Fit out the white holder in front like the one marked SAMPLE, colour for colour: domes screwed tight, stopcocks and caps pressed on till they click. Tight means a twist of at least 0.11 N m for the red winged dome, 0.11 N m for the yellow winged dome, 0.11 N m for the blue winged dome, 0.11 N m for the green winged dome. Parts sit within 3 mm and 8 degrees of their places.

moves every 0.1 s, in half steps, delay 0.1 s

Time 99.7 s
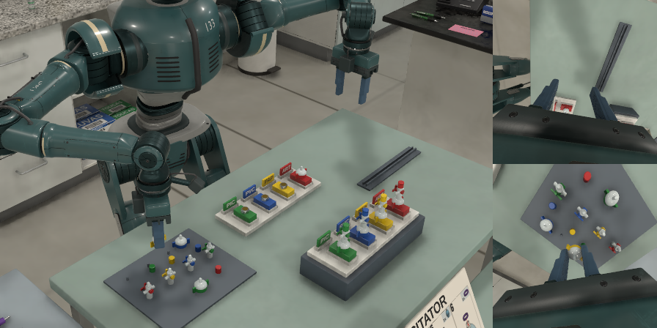C534 R461725509501600500537500407025e389665517 L570697617500600499574499432060e574654692

R566500560500414500500 Le500502500
R564500560500412502500
R566498560500412500500
R564504560500414500500
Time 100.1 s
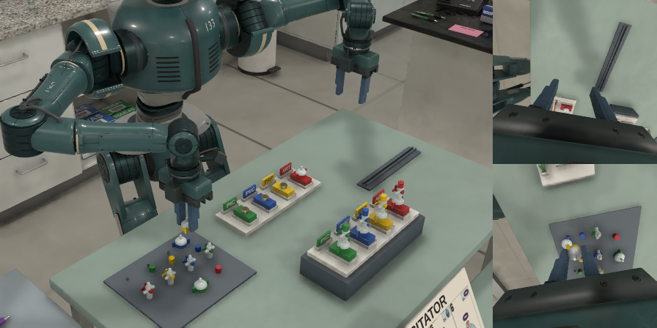C534 R475725521500600500586500448025e403664514 L570697617500600499574499432060e574654692

R564500558500414500500
R564500558498414500500
R564500560500412500500
R564500560500412500500
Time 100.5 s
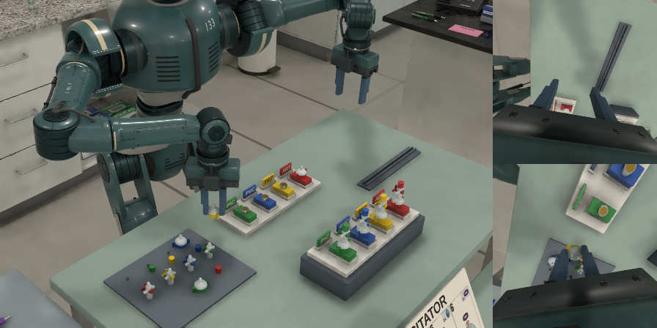C534 R489725534501600500600499510025e420665514 L570697617500600499574499432060e574654692

R564500560500412500500
R564500560498414500500
R564500560498414500500
R566498560500412500500
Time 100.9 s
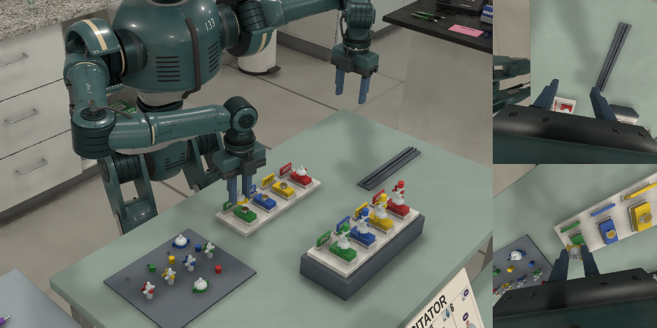C534 R503726546500600500574500567025e437665517 L570697617500600499574499432060e574654692

R566498562500412500500
R564500560500414500500
R562500558498414500500
R557500555500418500500
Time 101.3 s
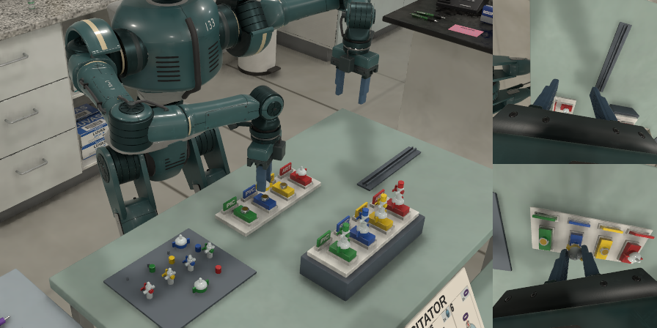C534 R517725559500600500519500598025e453665525 L570697617500600499574499432060e574654692

R546500544500436500500
R533504531500456500500
R518508516500476500500
R507512505
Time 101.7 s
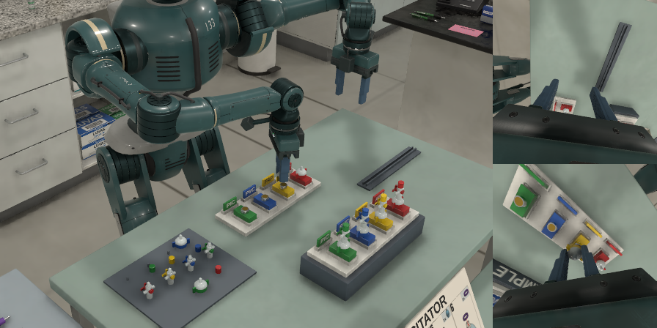C534 R526726567500600500477500597025e461665531 L570697617500600499574499432060e574654692

R500512500500498498500
R498510500
R498506500
hold
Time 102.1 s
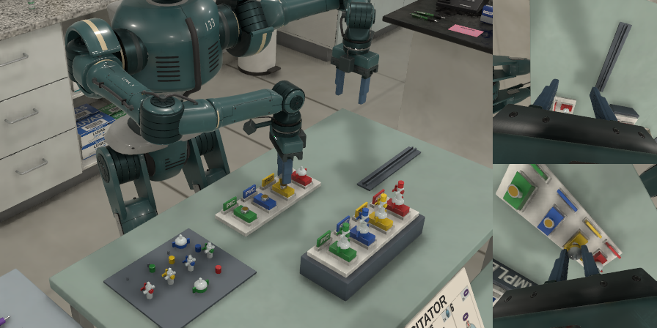C534 R526728567501600500475500597025e461666531 L570697617500600499574499432060e574654692

hold
hold
R500508500500500502500
R500514500
R498516502500500502500
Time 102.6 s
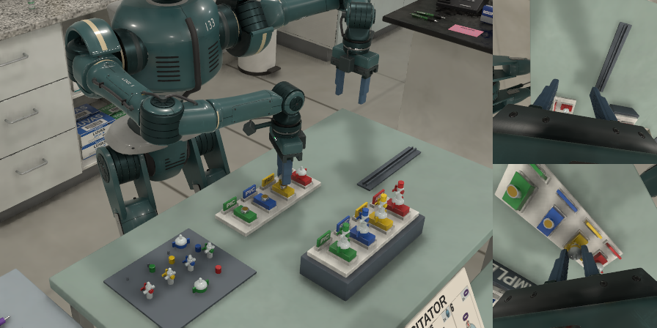C534 R526729567500600500475500597025e461667531 L570697617500600499574499432060e574654692

R500512502
R500510500
R500506500500504500500
R500504500500528500500
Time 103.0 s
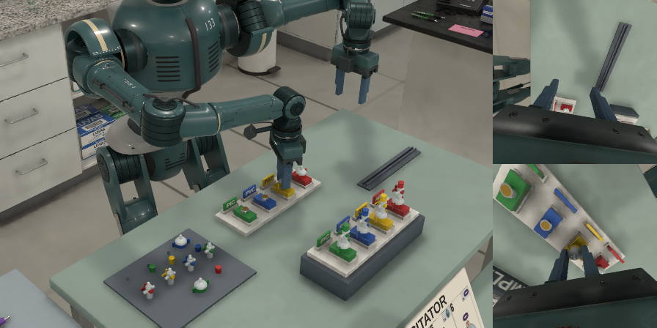C534 R526732567500600501475499597025e461668532 L570697617500600499574499432060e574654692

R500502500500556500500
R502502500500584500500
R502504500500602498500
R502502498500610498500
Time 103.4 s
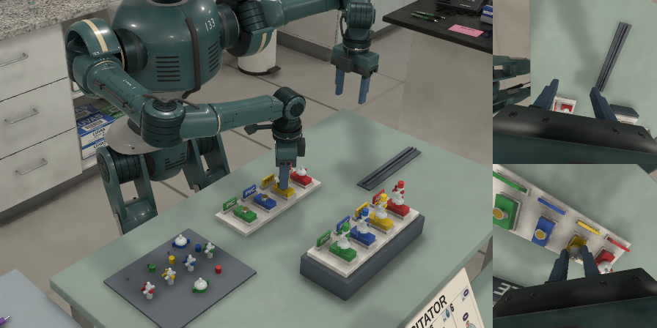C534 R526732568499600501521499598025e461669532 L570697617500600499574499432060e574654692

R502502498500612498500
R500502498500612500500
R500502498500612500500
R500502498498612500500
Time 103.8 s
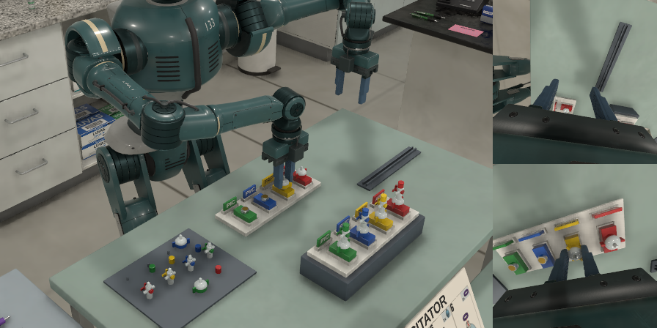C534 R526732568500600501579500561025e461670532 L570697617500600499574499432060e574654692

R500502498498610500500
R500502498500610500500
R500502498500612500500
R500502498500612500500
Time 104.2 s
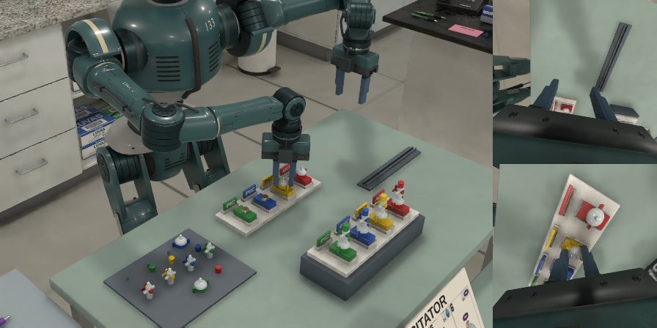C534 R526732568500600501597501474025e461672532 L570697617500600499574499432060e574654692

R500502498498610500500
R500502498498612500500
R500502498500612500500
R500502498500610500500
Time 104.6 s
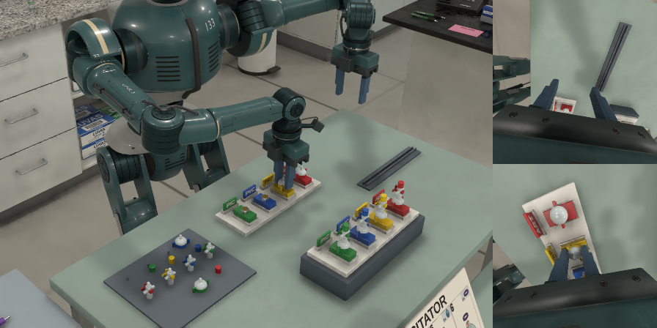C534 R526732567500600501547501412025e461673532 L570697617500600499574499432060e574654692

R500502500500612500500
R500502500498612500500
R500502500500610500500
R500502500500610500500e496520502
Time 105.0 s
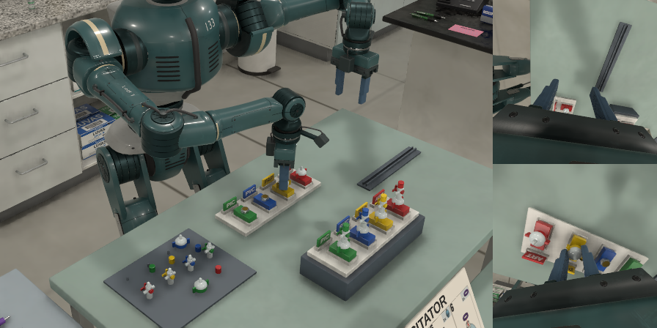C534 R526732567500600501478501402025e461675532 L570697617500600499574499432060e574654692

R500502500500612500500
R500502500500612500500
R500502500500612500500
R500502500500612500500
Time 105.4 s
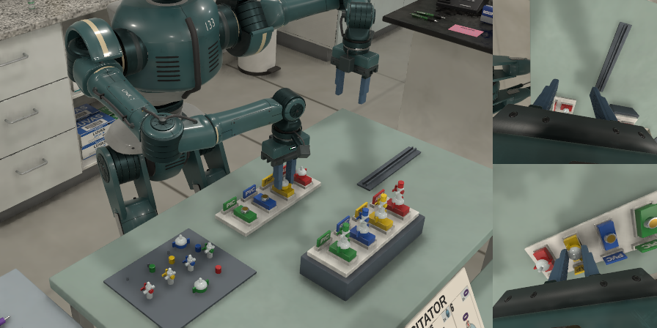C534 R526732567500600501409500458025e460679533 L570697617500600499574499432060e574654692

R500502500500610500500
R500502500500610500500
R500502500500608498500
R500502500500590500500
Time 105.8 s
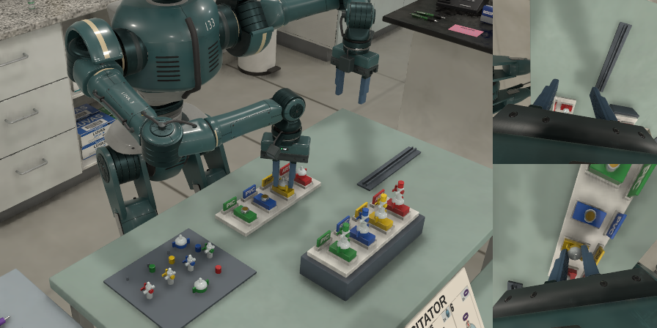C534 R526733567499600501407499536025e460682534 L570697617500600499574499432060e574654692

R502502500500568500500
R502502500498538500500
hold
hold
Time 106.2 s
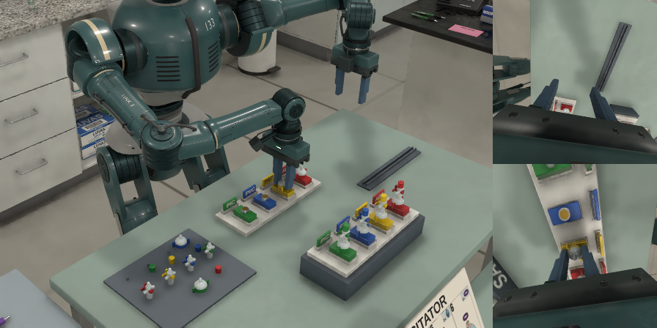C534 R526733567499600501429499570025e460683534 L570697617500600499574499432060e574654692

hold
R502502500500500498523
hold
R500500500500498500500
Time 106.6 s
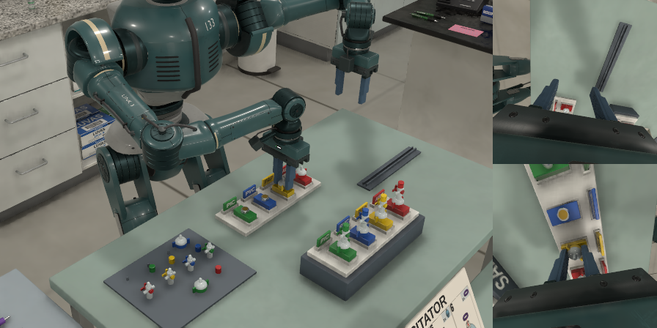C534 R526733567500600500430500571035e460684534 L570697617500600499574499432060e574654692

hold
hold
hold
R500500500500486500500
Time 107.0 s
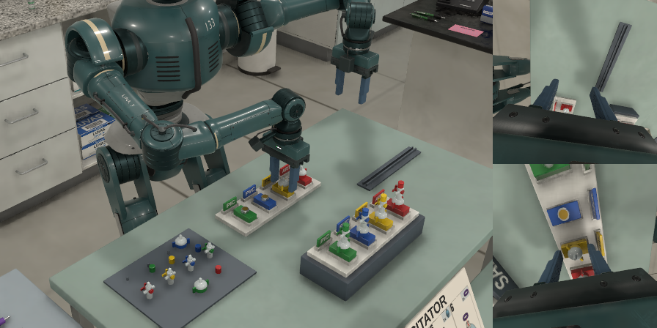C534 R526733567499600500429499571048e460684534 L570697617500600499574499432060e574654692

R500498500500458500500
R500498500500430500500
R500500500500410500500
R500502500500400500500
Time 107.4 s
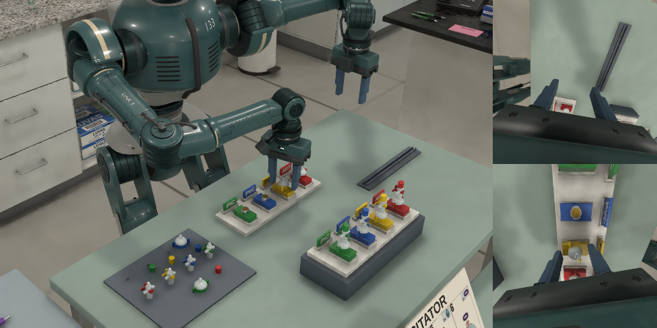C534 R526733567500600500409500541048e460682534 L570697617500600499574499432060e574654692

R500500500500396500500
R500500500500396500500
R500500500500396502500
R500500500500396502500
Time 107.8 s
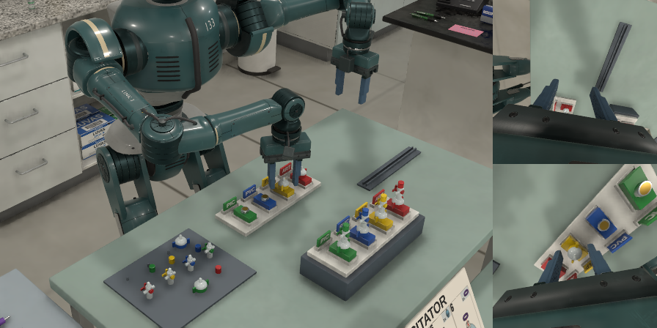C534 R526733567500600500409500458048e460678533 L570697617500600499574499432060e574654692

R500500502500396500500
R500500500500396500500
R500500500500396500500
R500500500500394500500
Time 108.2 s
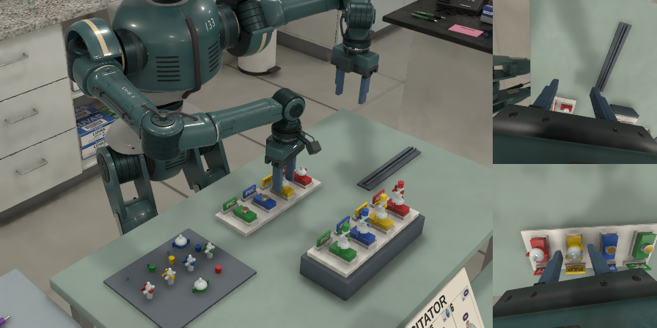C534 R526733567500600500454500411048e461676532 L570697617500600499574499432060e574654692

R500500500500394500500
R500500500500396502500
R500500500500396502500
R502500500500396500500
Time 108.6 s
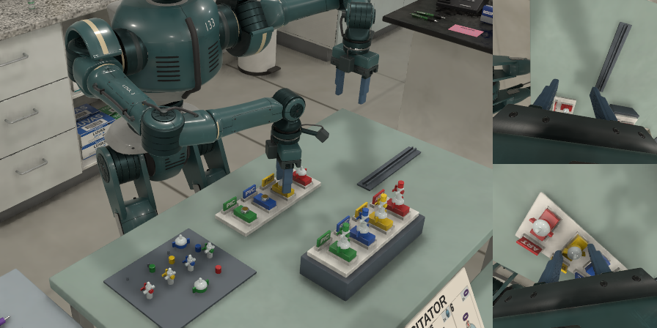C534 R526733567499600500538501408048e461673532 L570697617500600499574499432060e574654692

R500500500500396500500
R500500500500396500500e500502500
R500500500500396500500
R500500500500404502500
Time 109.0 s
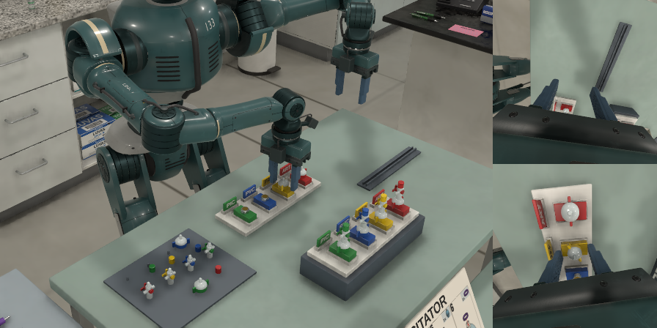C534 R526733567500600500591500459048e461672532 L570697617500600499574499432060e574654692

R500498500500422502500
R500500500500448500476
R500500500500476500500
hold
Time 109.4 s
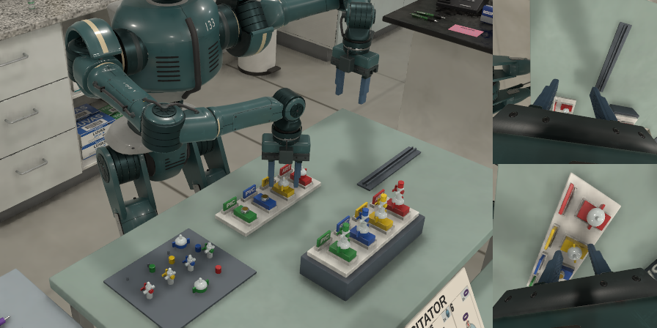C534 R526733567500600500600500499039e461671532 L570697617500600499574499432060e574654692

hold
hold
R500500500500500500497
R500502500500516500490
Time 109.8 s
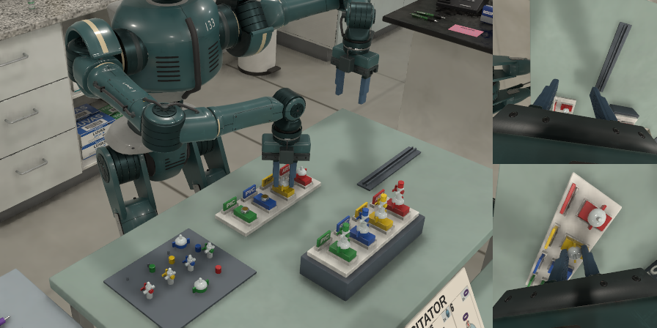C534 R526732567499600500600501499025e461671532 L570697617500600499574499432060e574654692

R500502500500542500500
R500502500500572500500
R500502500500594498500
R500502500500606498500
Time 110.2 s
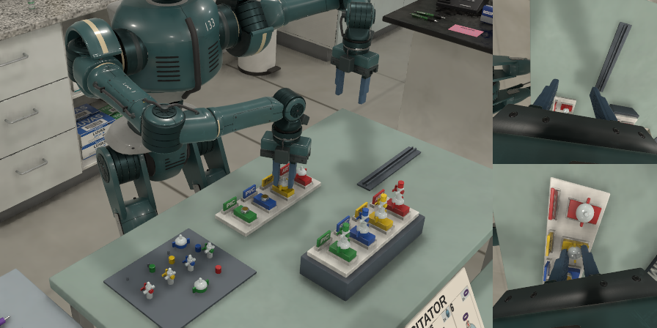C534 R526733567500600500588501453025e461672532 L570697617500600499574499432060e574654692

R500502500500610500500
R500502500500614500500
R502502500500614498500
R502502500500612498500
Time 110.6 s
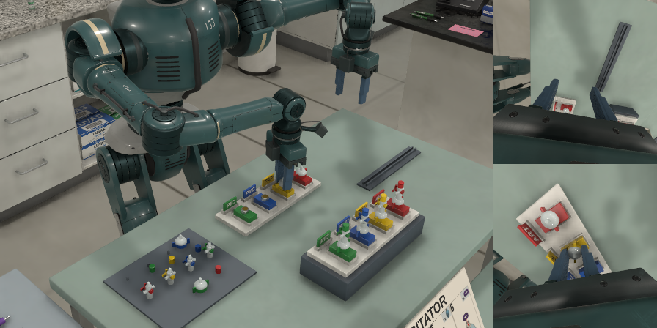C534 R526733568499600501526501404025e461674532 L570697617500600499574499432060e574654692

R502502498500612498500
R502502498500612498500
R502502498500612500500
R502502498500612500500
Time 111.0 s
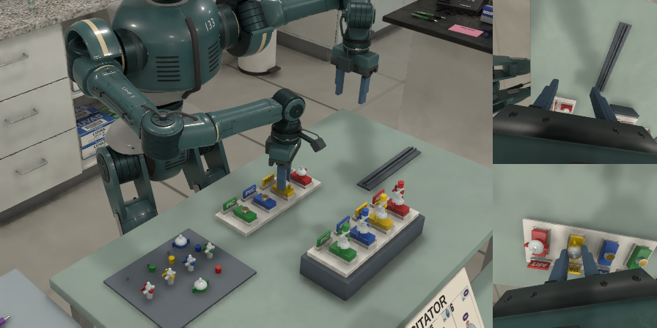C534 R526733568499600501447501415025e461677532 L570697617500600499574499432060e574654692

R502502498498614500500
R502502498498614498500
R502502498498612498500
R502502498500612500500
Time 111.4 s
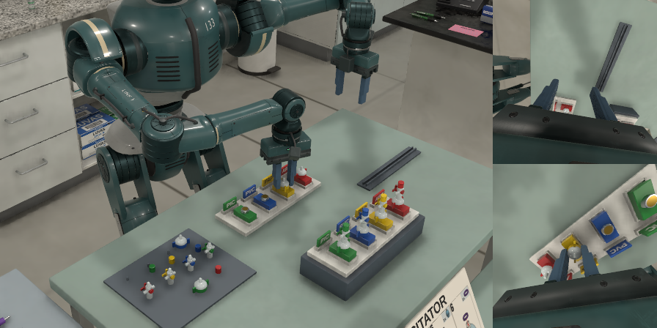C534 R526733568500600501402500481025e460679533 L570697617500600499574499432060e574654692

R500502498500612500500
R500502498500602498500
R500502498498586500500
R500502498500568500500
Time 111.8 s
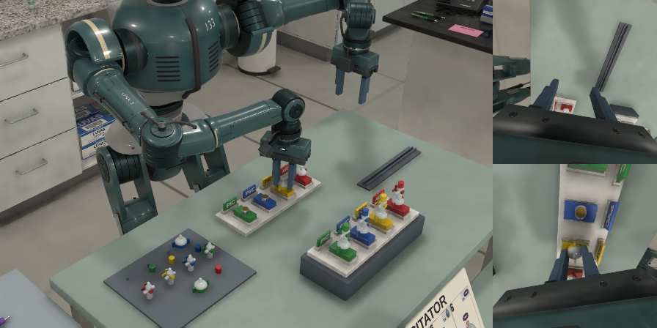C534 R526733568500600501414499551025e460682534 L570697617500600499574499432060e574654692

R500502498500550500500
R500502498500532500500
hold
hold
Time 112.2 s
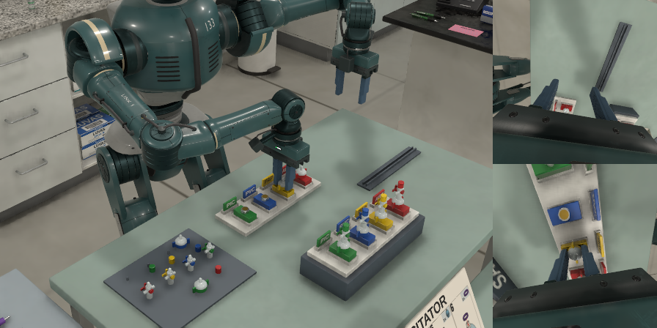C534 R526733567499600501428499570025e460683534 L570697617500600499574499432060e574654692

hold
R502502500500502500523
hold
hold
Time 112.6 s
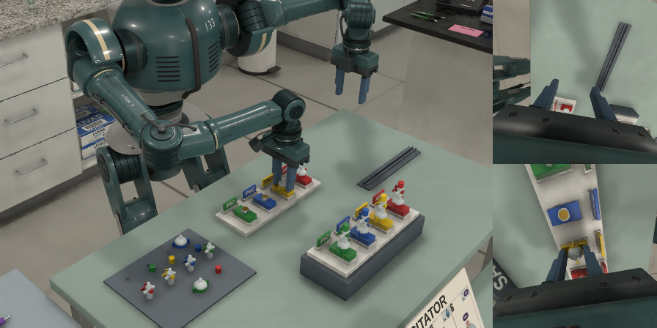C534 R526733567499600501429499570040e460683534 L570697617500600499574499432060e574654692

hold
hold
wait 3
R500486500
R498472498500498500494
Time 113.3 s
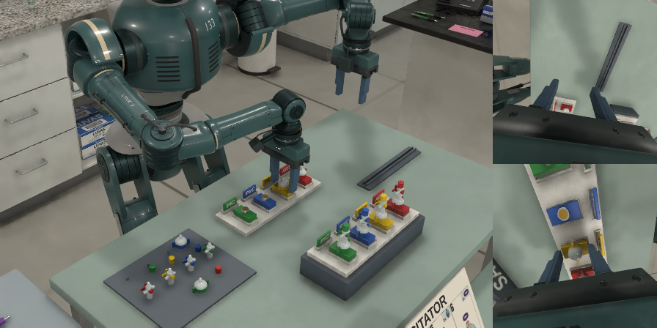C534 R526733567499600501429499571048e460683534 L570697617500600499574499432060e574654692

R489468491500484500500
R476472480500466500500
R459484466500444500500
R445494455500428500500
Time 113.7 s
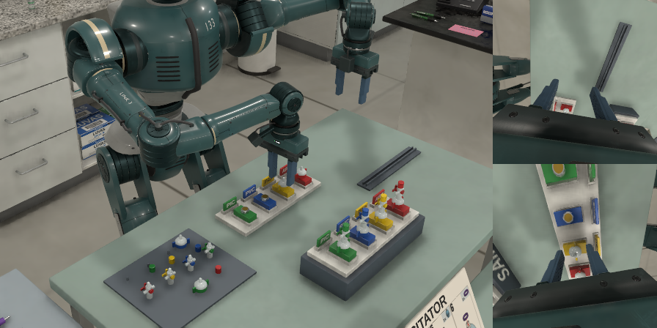C534 R523727565500600501418499557042e456679529 L570697617500600499574499432060e574654692

R439500450500418500500
R437500448500414500500
R437502448498412502500
R437500448498412502500
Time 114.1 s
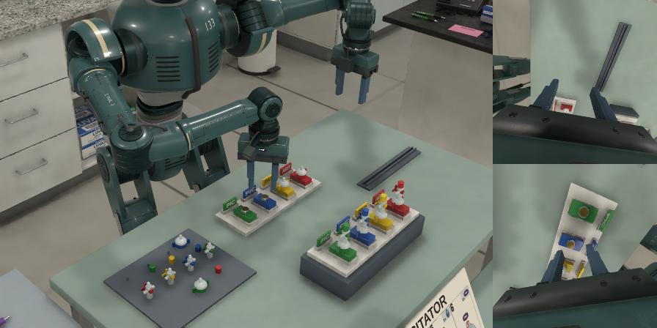C534 R509727554500600501400500501042e441677521 L570697617500600499574499432060e574654692

R437500448500412502500
R437500448500412502500
R437500448500414502500
R437500448500412502500
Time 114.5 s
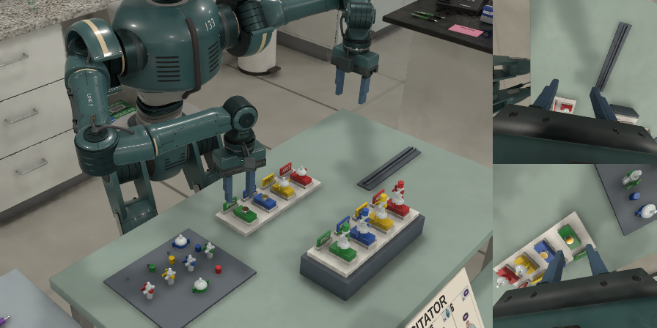C534 R496727543500600501419500441042e425675515 L570697617500600499574499432060e574654692

R437500448500412500500
R437500448500414500500
R435500446500412502500
R437502448500412502500
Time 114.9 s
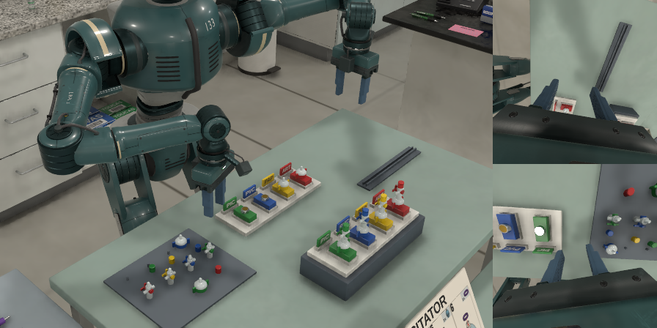C534 R482727532500600501470501404042e408673514 L570697617500600499574499432060e574654692

R441504451500418502500
R448506457500426502500
R461510470500444500500
R476514480500466500500
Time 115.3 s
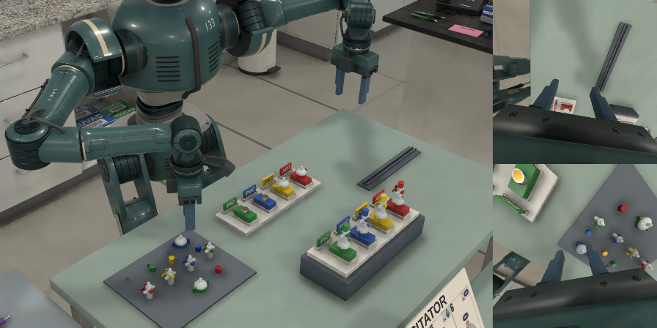C534 R470727523500600501527501404042e395671515 L570697617500600499574499432060e574654692

R489514491500484500500
R498510496
R500506500
hold
